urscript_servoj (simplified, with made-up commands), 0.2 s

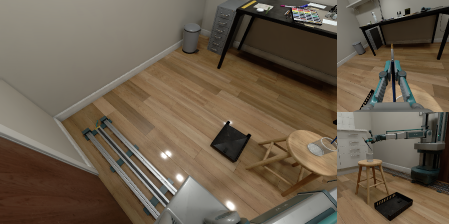R joints 30 86 122 122 81 -51 102, 868 -263 687, 91 37 -17, 34 -93 -16, 8. Torso joints 289. Base. Camera 9 218 1268, 43 38 -82, 66 -75 0
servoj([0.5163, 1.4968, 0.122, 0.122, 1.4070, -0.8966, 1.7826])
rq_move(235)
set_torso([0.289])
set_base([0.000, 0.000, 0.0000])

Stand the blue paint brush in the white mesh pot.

servoj([0.5243, 1.4393, 0.120, 0.120, 1.6644, -0.8019, 1.5367])
rq_move(242)
